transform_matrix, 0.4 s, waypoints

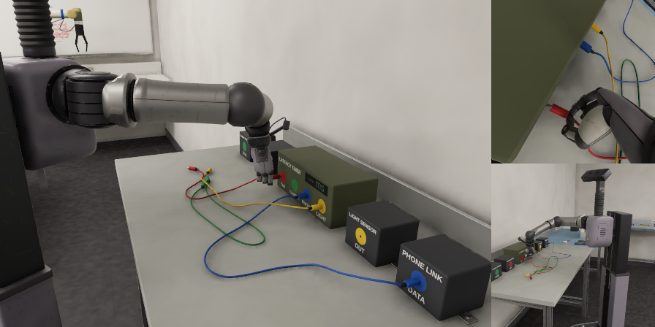R 535 -231 858, 45 25 -86, -62 -61 -50, 0, tips 14 31 90, 16 44 92, 6 37 53, -8 36 47. Base. Camera -336 -860 1292, 73 60 -33, 63 -78 -1
matrix: 0.649 -0.616 0.446 0.535 -0.752 -0.609 0.254 -0.231 0.115 -0.500 -0.858 0.858; gripper: 0.000; thumb: 0.014 0.031 0.090; index: 0.016 0.044 0.092; middle: 0.006 0.037 0.053; ring: -0.008 0.036 0.047
base: 0.000 0.000 0.000

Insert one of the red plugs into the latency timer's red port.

matrix: 0.648 -0.616 0.447 0.542 -0.753 -0.608 0.253 -0.236 0.116 -0.500 -0.858 0.858; thumb: 0.015 0.041 0.085; index: 0.018 0.034 0.085; ring: -0.008 0.035 0.048
base: -0.001 0.000 0.000
